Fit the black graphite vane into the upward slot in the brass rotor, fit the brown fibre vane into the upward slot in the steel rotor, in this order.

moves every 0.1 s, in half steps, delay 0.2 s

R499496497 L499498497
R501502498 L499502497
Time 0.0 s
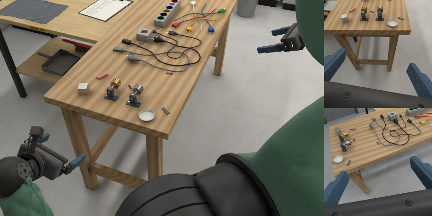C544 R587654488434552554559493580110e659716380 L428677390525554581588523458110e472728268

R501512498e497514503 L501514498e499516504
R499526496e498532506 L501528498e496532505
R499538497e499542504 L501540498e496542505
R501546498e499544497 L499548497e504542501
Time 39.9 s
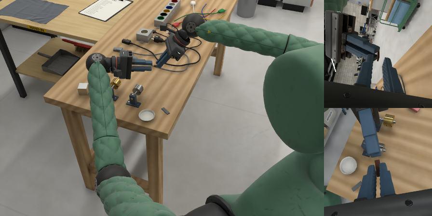C544 R492698513438578491487500599008e641659464 L487697512598514514486599498018e460715382

L507498498
L503496497
L501496498500500500482
hold
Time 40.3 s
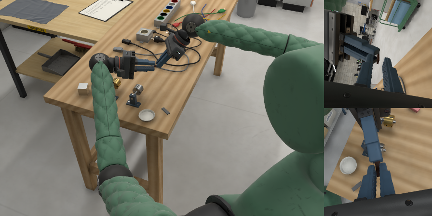C544 R492698513438578491487500599008e641659464 L489698512598514514486599498018e461715382

R499496497
hold
R499496497502500501509
hold
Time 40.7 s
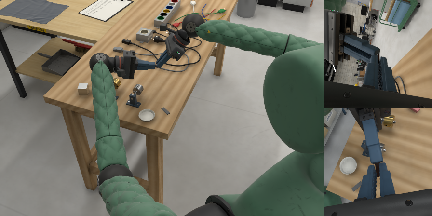C544 R492698513438578491487500599008e641659464 L489698513598514514486599498002e461715383

L499498496
hold
hold
L499496497474496495500
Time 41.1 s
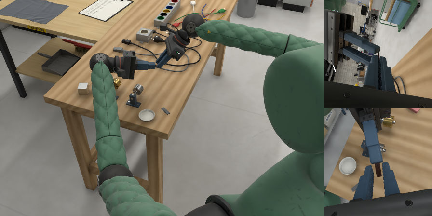C544 R492697513438578492487500599017e641659464 L489698512598514514486599498002e461715383

L499496497432490489500
L499496497408486485500
L499496496401486485500
L499496496401486485500
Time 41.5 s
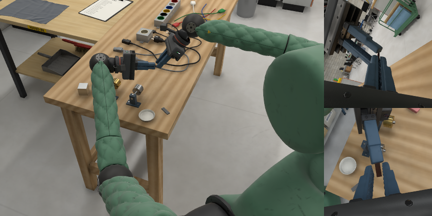C544 R492698513438578492487500599017e641659464 L489698513598514514492593464002e461715383

L499496497401486485500
L499496497401484485500
L499496497401484485500
L501498496428490488500
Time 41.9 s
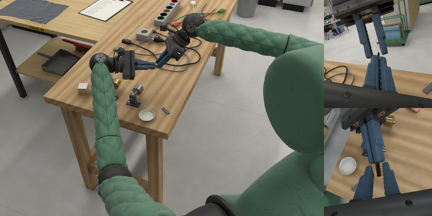C544 R492698513438578492487500599017e641659464 L489698512598514514506542409002e460715383

L501496496468496495500
hold
L499496497
R499496496500500500495
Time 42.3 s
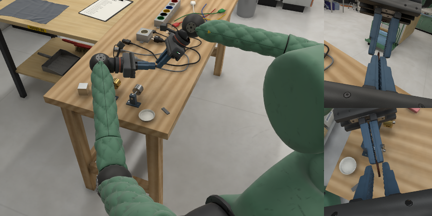C544 R492698513438578492487500599017e641659464 L489698512598514514514500401002e460715382

R499494496
R497492497
R497492497
R499494497501500498488
hold
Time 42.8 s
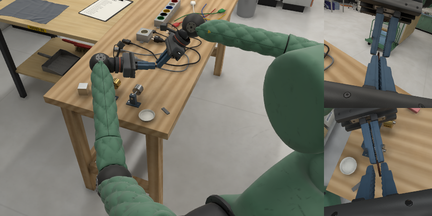C544 R492697512438578492487500599012e641659464 L489698512598514514514500401002e460715382

hold
L499498497500500500516
hold
hold
